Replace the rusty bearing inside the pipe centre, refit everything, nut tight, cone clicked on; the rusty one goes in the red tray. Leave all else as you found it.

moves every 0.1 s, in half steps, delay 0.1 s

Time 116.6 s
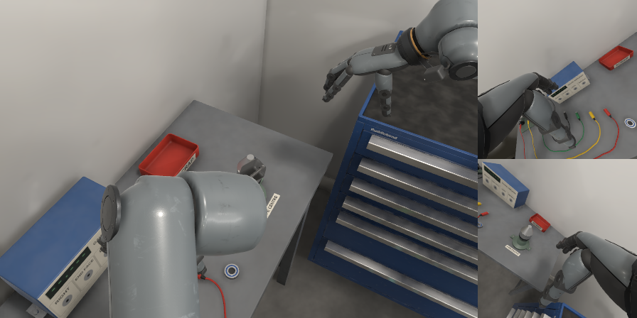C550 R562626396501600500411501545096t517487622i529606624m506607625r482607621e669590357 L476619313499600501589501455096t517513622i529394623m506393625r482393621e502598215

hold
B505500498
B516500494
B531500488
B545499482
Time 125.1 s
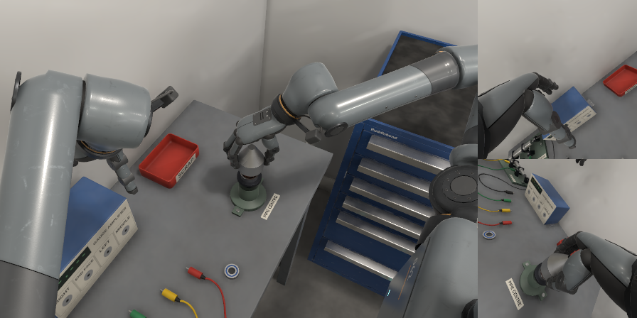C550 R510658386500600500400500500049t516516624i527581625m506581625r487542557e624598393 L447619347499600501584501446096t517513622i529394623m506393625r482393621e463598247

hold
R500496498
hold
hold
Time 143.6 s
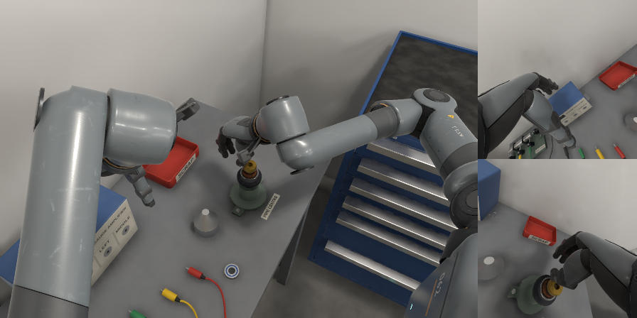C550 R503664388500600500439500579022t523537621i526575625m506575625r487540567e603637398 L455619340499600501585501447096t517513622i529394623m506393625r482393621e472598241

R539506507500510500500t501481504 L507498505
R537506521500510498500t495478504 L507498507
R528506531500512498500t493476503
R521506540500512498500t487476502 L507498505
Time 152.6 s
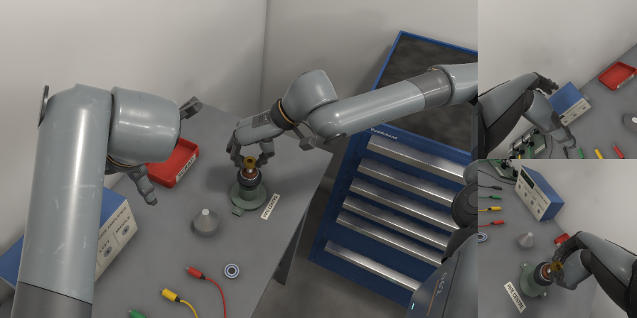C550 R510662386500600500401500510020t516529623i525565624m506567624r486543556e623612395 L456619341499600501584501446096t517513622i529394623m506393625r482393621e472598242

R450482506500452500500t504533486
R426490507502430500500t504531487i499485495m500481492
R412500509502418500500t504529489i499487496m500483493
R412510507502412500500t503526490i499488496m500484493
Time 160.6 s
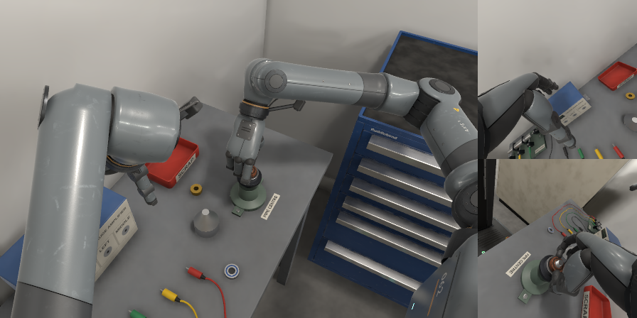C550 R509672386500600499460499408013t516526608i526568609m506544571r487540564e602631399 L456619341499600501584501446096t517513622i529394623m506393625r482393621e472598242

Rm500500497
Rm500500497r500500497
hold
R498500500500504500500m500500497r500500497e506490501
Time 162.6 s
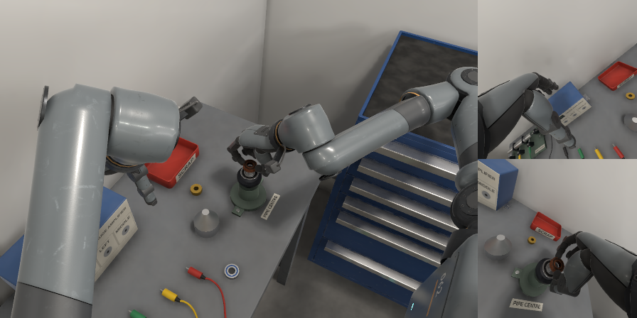C550 R510666387498600501427498568013t515527608i526568610m506545564r486543556e617622398 L456619341499600501584501446096t517513622i529394623m506393625r482393621e472598242

R502486500
hold
hold
Rt508526485i498473482
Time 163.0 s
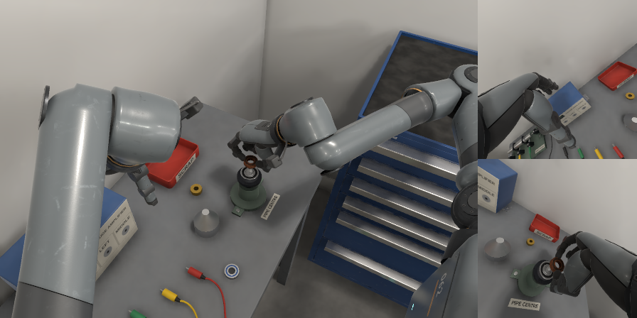C550 R511664387499600501427499568013t515527608i526568610m506545564r486543556e617621398 L456619341499600501584501446096t517513622i529394623m506393625r482393621e472598242

hold
hold
R485490506500488500500t506523488i498476485
R466482514500470500500t506520490i498478487
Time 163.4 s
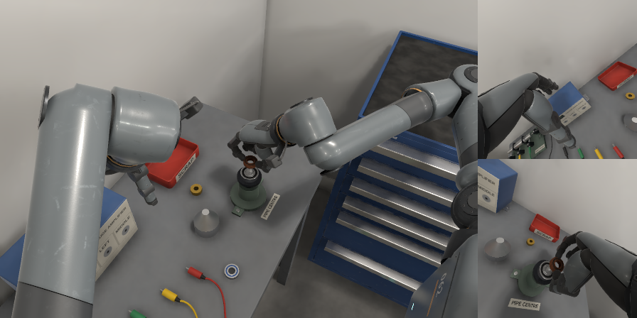C550 R509664387499600501425499566013t516527608i526568610m506545564r486543556e616622398 L456619341499600501584501446096t517513622i529394623m506393625r482393621e472598242

R437486528500450500500t506519491i499480489e474504505
R415494541500434500500t505517492i498481490
R401498549500426500500i499482490
R397500549500424502500t504516493
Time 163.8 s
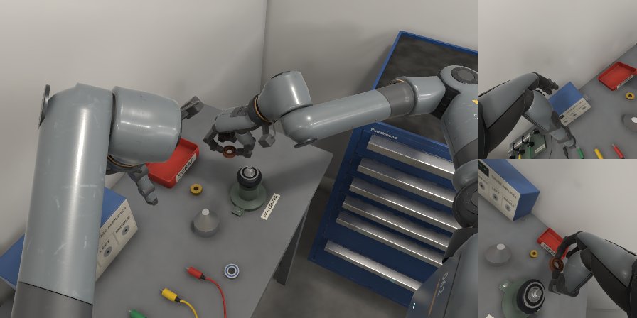C550 R490662397500600499402500520013t517526608i526568609m506545564r486543556e606625400 L456619341499600501584501446096t517513622i529394623m506393625r482393621e472598242

R395498550502422502500t504515493i499483491
R399502549502424502500i499484492
R413518541500428502500t504515494
R427538531500436502500
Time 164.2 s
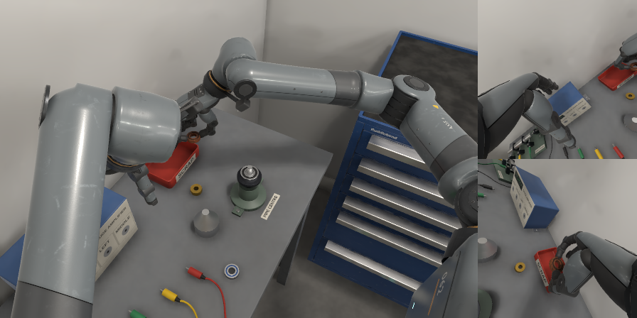C550 R473664406500600499404499472014t518526608i526567609m506545564r486543556e581629397 L456619341499600501584501446096t517513622i529394623m506393625r482393621e472598242

R448562523502446502500
R468582514502458502500
R483580508502470502500
R493560505502480502500
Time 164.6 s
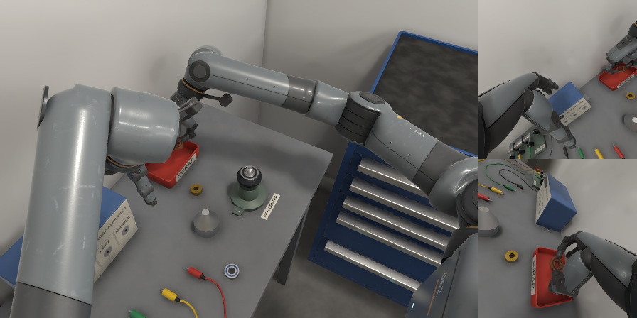C550 R464679409499600498418498442014t518526608i526567609m506545564r486543556e562633389 L456619341499600501584501446096t517513622i529394623m506393625r482393621e472598242

R499534504502490500500
hold
R500500500
hold
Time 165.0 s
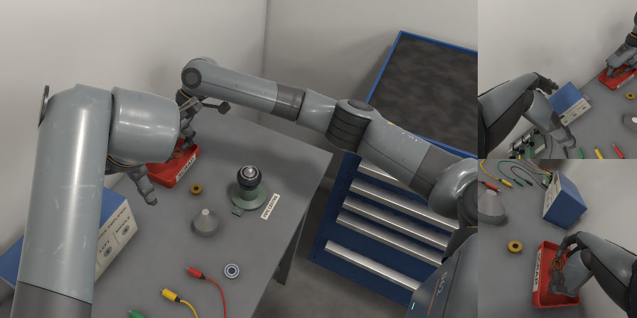C550 R464683409499600499421499439014t518526608i526567609m506545564r486543556e560634387 L456619341499600501584501446096t517513622i529394623m506393625r482393621e472598242

hold
hold
R495516505500498500500
R491532507
R493544505500498500500
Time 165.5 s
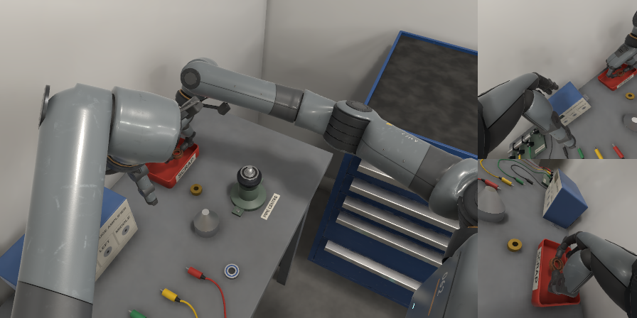C550 R463688410499600499422499438014t518526608i526567609m506545564r486543556e557634384 L456619341499600501584501446096t517513622i529394623m506393625r482393621e472598242

R498546502
R500540500
R500526500
R500512500
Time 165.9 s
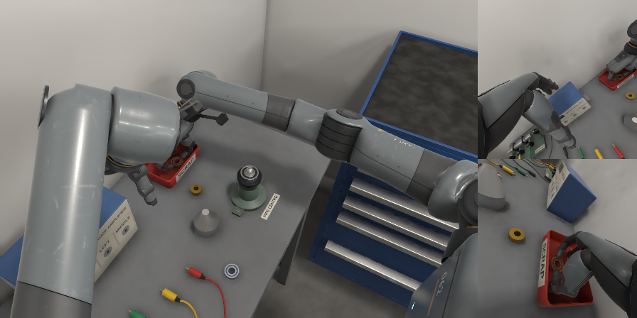C550 R463695410499600499422499438014t518526608i526567609m506545564r486543556e554636382 L456619341499600501584501446096t517513622i529394623m506393625r482393621e472598242

hold
hold
hold
Rt502511496i499488495
Rt501504499i500496499
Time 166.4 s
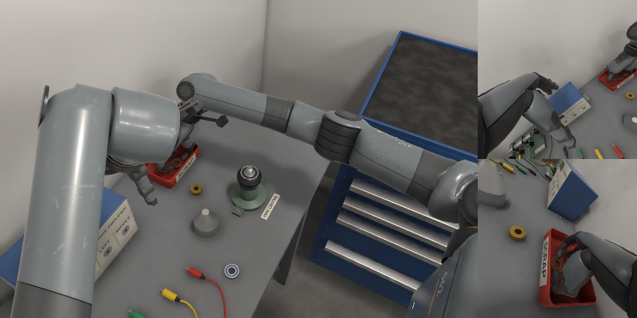C550 R463696410499600499422499438014t518526608i526567609m506545564r486543556e554637381 L456619341499600501584501446096t517513622i529394623m506393625r482393621e472598242

Rt500499500i500501500
Rt500499500
Rt500498500i500502500
Rt500497500i500502500
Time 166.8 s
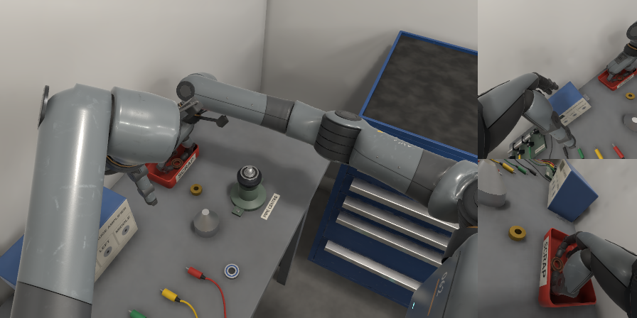C550 R463695410499600499422499438017t518524608i526570610m506545564r486543556e554637381 L456619341499600501584501446096t517513622i529394623m506393625r482393621e472598242

Rt500496500i500503500
hold
Rm500499505r500498504
Rm500498507r500497506
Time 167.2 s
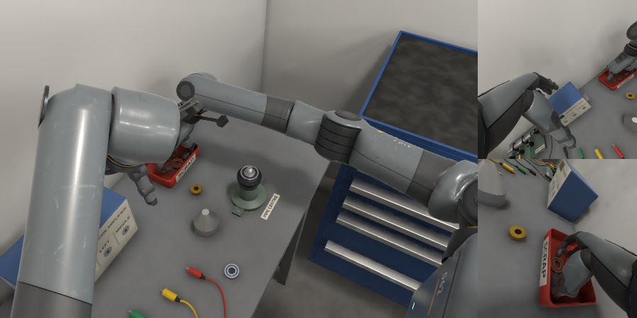C550 R463695410499600499422499438022t518520608i526572610m506545564r486543557e554637381 L456619341499600501584501446096t517513622i529394623m506393625r482393621e472598242

R500496500i500500499m500498507r500498507
R500474500m500500506r500499506
R502450500m500501505r500500505
R502440500
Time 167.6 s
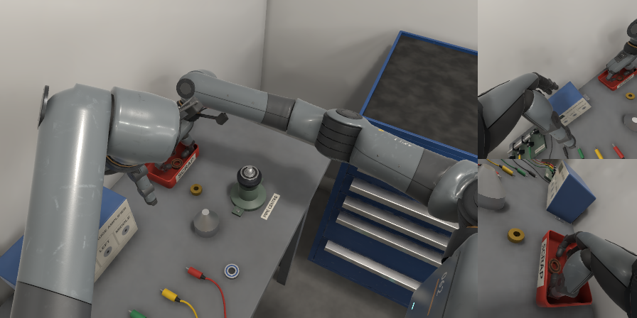C550 R463690410499600499422499438021t518520608i526572609m506543573r487540565e555635383 L456619341499600501584501446096t517513622i529394623m506393625r482393621e472598242

R502442498t499498500i500502500r500500502
R505440491500506500500e530484526
R510444483500514500500t500499500e553490538
R523464463498522500500
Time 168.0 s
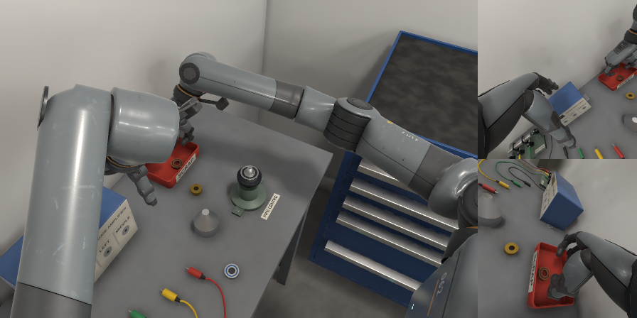C550 R464678409499600500419499442024t517519608i526574609m506544575r487540567e562632388 L456619341499600501584501446096t517513622i529394623m506393625r482393621e472598242

R533484443498528500500
R538494431498532500500
R544496416500538500500
R553500396500544500500
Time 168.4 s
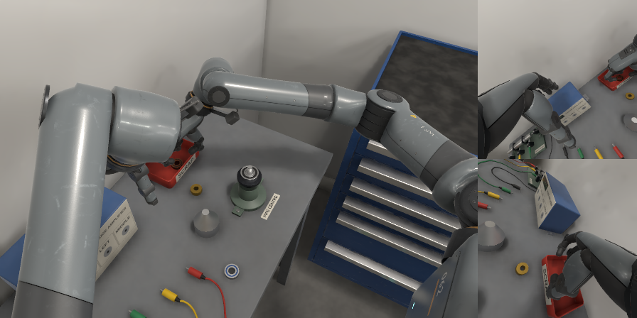C550 R471675395499600500407499463024t517519608i526574609m506544575r487540567e581635396 L456619341499600501584501446096t517513622i529394623m506393625r482393621e472598242

R559502382498548500500
R561498377496550501500
R561500379496550501500
R560500383498550500500
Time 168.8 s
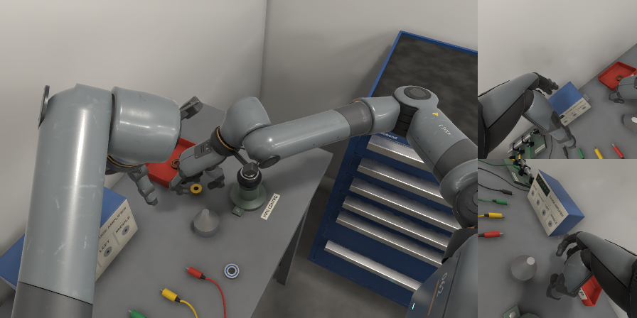C550 R486675367499600500400499504024t517519608i526574609m506544575r487540567e594636398 L456619341499600501584501446096t517513622i529394623m506393625r482393621e472598242

R560500383498552500500
R558500384498552500500
R553522396498550500500
R543548414498546498500e444554473
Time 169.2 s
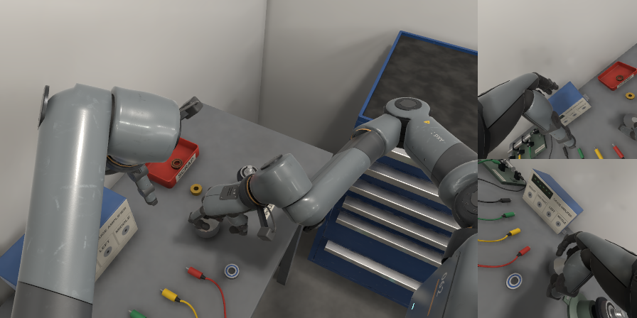C550 R496677346498600500407498536024t518519608i526574609m506544575r487540567e589644396 L456619341499600501584501446096t517513622i529394623m506393625r482393621e472598242

R529562442498534498500e458548473
R513560472500522500500e479536480
R505542491
R502518498
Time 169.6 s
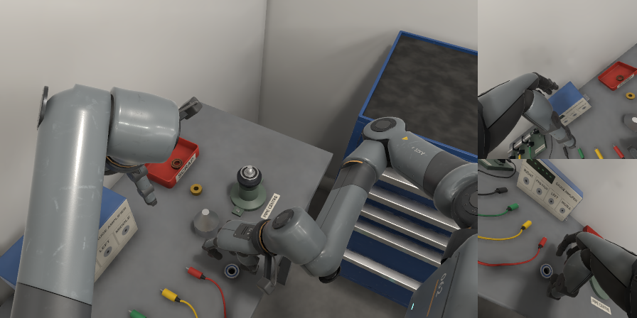C550 R500689338498600500415498552024t518519608i526574609m506544575r487540567e584652392 L456619341499600501584501446096t517513622i529394623m506393625r482393621e472598242

R500504498500500498500
hold
hold
hold
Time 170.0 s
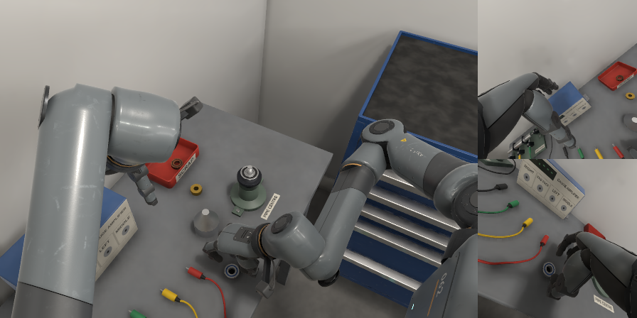C550 R500689338499600500415499552024t518519608i526574609m506544575r487540567e583653391 L456619341499600501584501446096t517513622i529394623m506393625r482393621e472598242

hold
R502514500t500501500i500499500
R502528498t500504499i500497499m500500499r500500499
R499532496t500501500i500499500m500500501r500499500
R500528498r500499500
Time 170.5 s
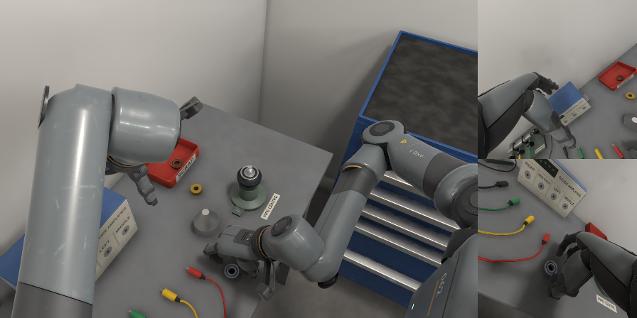C550 R500693338499600500415499552021t518521608i526572608m506544574r487540566e584654391 L456619341499600501584501446096t517513622i529394623m506393625r482393621e472598242

Rm500500501r500500501
R500504500
hold
Rt500505500i500495500
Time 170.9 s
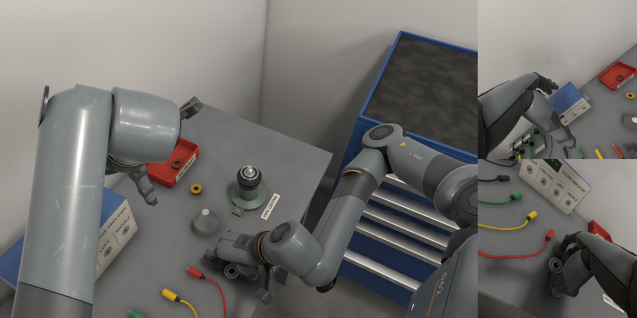C550 R500696337499600500415499552022t517520608i526573609m506544575r487540567e585655390 L456619341499600501584501446096t517513622i529394623m506393625r482393621e472598242

hold
hold
Ri500495500
Rt500499499i500498499
Rt500503498i499494498m500500497r500500498
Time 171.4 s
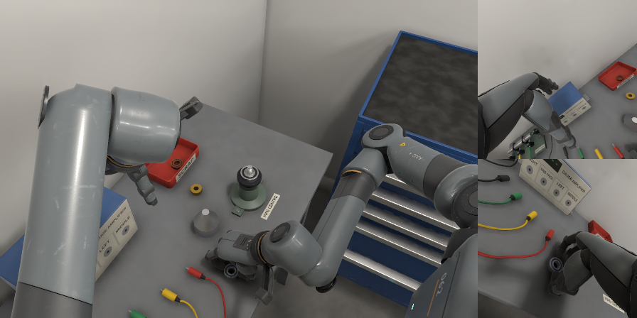C550 R500696337499600500415499552015t517524608i526568609m506544575r487540567e585655390 L456619341499600501584501446096t517513622i529394623m506393625r482393621e472598242

Rt501509497i499491496r500500497
Rt501511497i499491496m500500497
Ri499490496m500500497r500500497
Rt502512496i499489495m500500497r500500497
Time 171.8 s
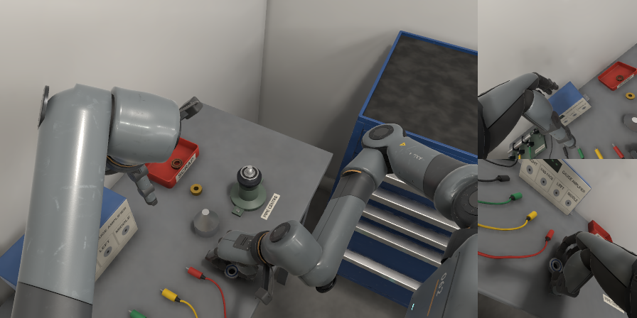C550 R500696337499600500415499552014t517525607i526566608m506544572r487540564e585655390 L456619341499600501584501446096t517513622i529394623m506393625r482393621e472598242

Ri499488495m500500497r500500497
R500502500t502512496m500500497r500500497
hold
R500488502500502500500m500500497r500500497
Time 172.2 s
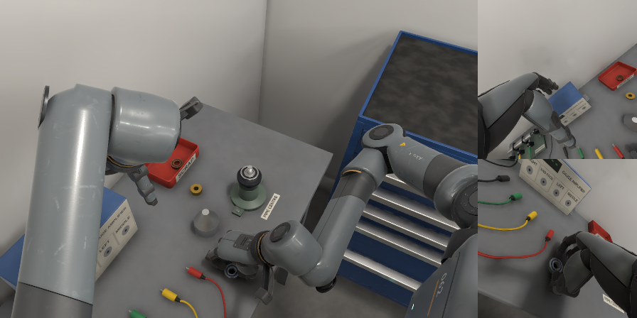C550 R500696337499600500415499552014t517525608i526566609m506544569r487540561e585655390 L456619341499600501584501446096t517513622i529394623m506393625r482393621e472598242

R503466506500504500500
R503434510500506500500m500500497r500501498
R504406512500510500500e479466511
R505388522500512500500
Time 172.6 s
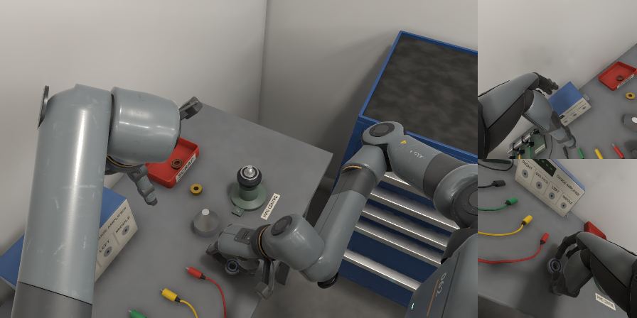C550 R501683339499600500417499556014t516525608i526566609m506544565r487541558e583651392 L456619341499600501584501446096t517513622i529394623m506393625r482393621e472598242

R508388533500514500500t503513495m500501498r500501499
R514410559502518500500
R517448589502526500500
R522478610500530498500e567474522
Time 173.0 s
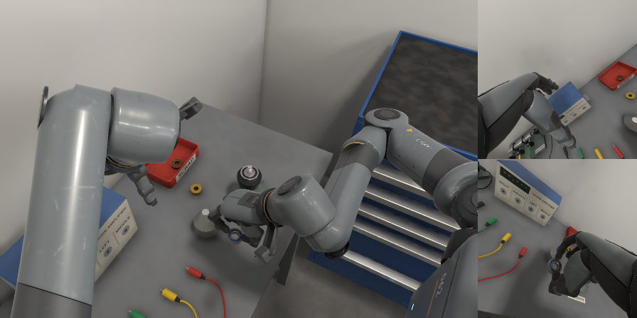C550 R503665349498600501424498565014t517525608i526566609m506545563r487542557e585644395 L456619341499600501584501446096t517513622i529394623m506393625r482393621e472598242

R523494618500530498500e577476518
R523500616500530500500e574478513
R522504612500528500500e567480508
R518502594502524500500e553482505
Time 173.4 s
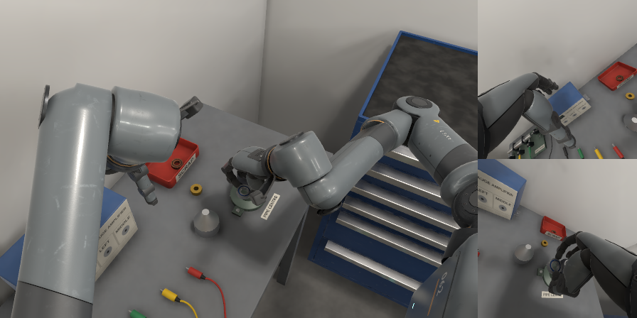C550 R508664374499600500441499581014t517525608i526566609m506545563r487542557e601639398 L456619341499600501584501446096t517513622i529394623m506393625r482393621e472598242

R513500571502518500500
R508500543502510500500
hold
R502500502
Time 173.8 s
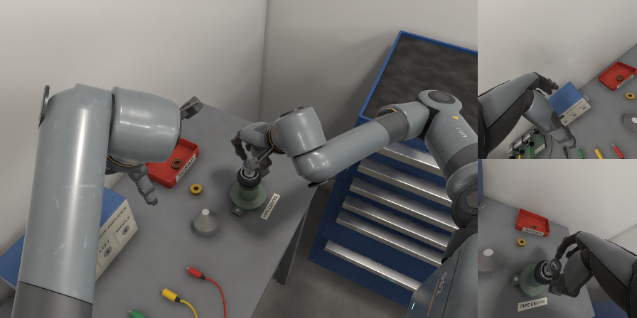C550 R511664387499600501450499587014t517525608i526566609m506545563r487542557e606637398 L456619341499600501584501446096t517513622i529394623m506393625r482393621e472598242

hold
hold
hold
R498506500489500495500t504520491i499482490m500500501
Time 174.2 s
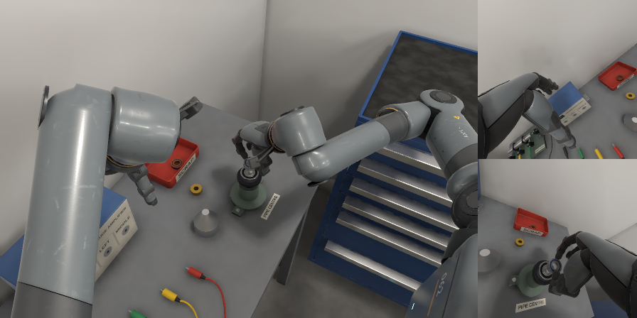C550 R511664387499600501450499586014t517525608i526566609m506545563r487542557e606637398 L456619341499600501584501446096t517513622i529394623m506393625r482393621e472598242

R498514502479500491500t505527486i498476485
R498520502r500501500
R500524500494496497500t506529485i498474484
R500520500500474500500t506529484i498474483
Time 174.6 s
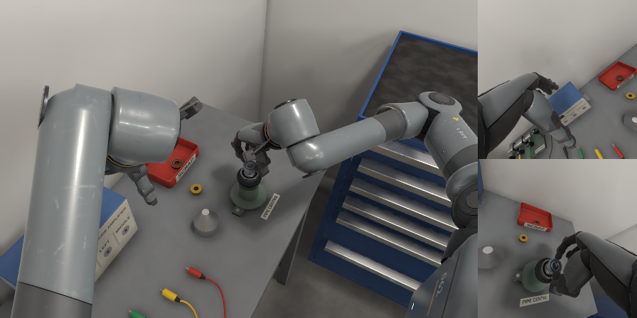C550 R511668387504600491449510586014t516525609i526565609m506545564r486543557e606639398 L456619341499600501584501446096t517513622i529394623m506393625r482393621e472598242

R498512500502448500500m500500499
R498508500500434500500
R498510500500430500500
R498510500500430500500
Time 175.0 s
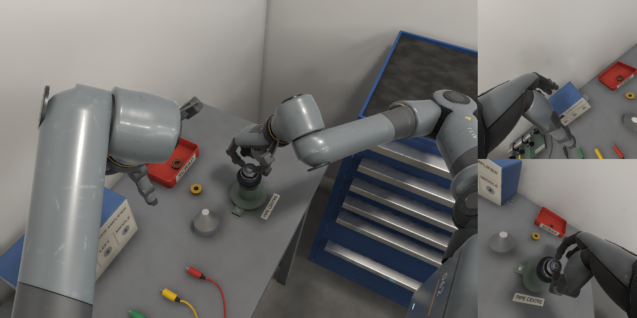C550 R510669387507600494414509551014t516525609i526565609m506545563r486543557e615636397 L456619341499600501584501446096t517513622i529394623m506393625r482393621e472598242

R498510498500432500500
R498512498500432500500
R498514498500430498500
R498514498502430498500
